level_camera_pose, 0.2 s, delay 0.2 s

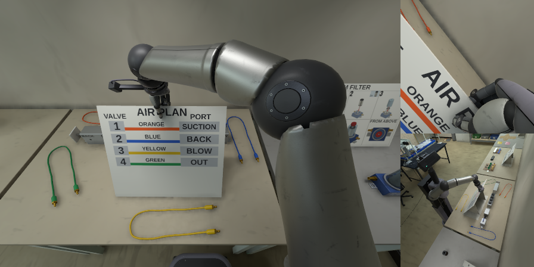R -128 346 389, 0 97 -22, 0 22 97, 0, tips 13 33 104, 19 44 105, 6 43 106, -9 36 49. Base. Head 0 49. Camera 1493, 0 75 66, 100 0 0
R468587347500597478500522597000t500500500i500500500m500500500r500500500 B500500500 E500500

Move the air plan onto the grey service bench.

R468575328500597478500522597000t501512496i500497499m499492496r500500498
